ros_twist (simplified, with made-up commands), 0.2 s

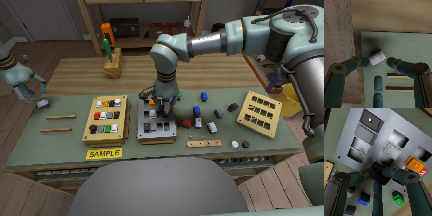R 472 -42 99, -6 0 -100, 100 0 -6, 20, tips 0 -17 145, 16 9 146, -17 9 146. L 580 497 97, 0 -1 -100, 53 -85 0, 38, tips 0 27 147, 23 -13 147, -24 -13 147. Base. Head -4 52. Camera 102 -3 581, 61 -4 -79, -7 -100 0

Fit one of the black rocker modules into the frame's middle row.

right_twist: {linear: {x: 0.000, y: 0.000, z: 0.000}, angular: {x: 0.00, y: 0.00, z: 0.00}}
right_gripper: {position: 0.005}
right_thumb: {thumb_x: 0.000, thumb_y: 0.000, thumb_z: 0.000}
right_index: {index_x: 0.000, index_y: 0.000, index_z: 0.000}
right_middle: {middle_x: 0.000, middle_y: 0.000, middle_z: 0.000}
left_twist: {linear: {x: 0.000, y: 0.000, z: 0.000}, angular: {x: 0.00, y: 0.00, z: 0.00}}
left_gripper: {position: 0.038}
left_thumb: {thumb_x: 0.000, thumb_y: 0.000, thumb_z: 0.000}
left_index: {index_x: 0.000, index_y: 0.000, index_z: 0.000}
left_middle: {middle_x: 0.000, middle_y: 0.000, middle_z: 0.000}
cmd_vel: {linear: {x: 0.000, y: 0.000}, angular: {z: 0.00}}
head: {pan: 0.00, tilt: 0.00}
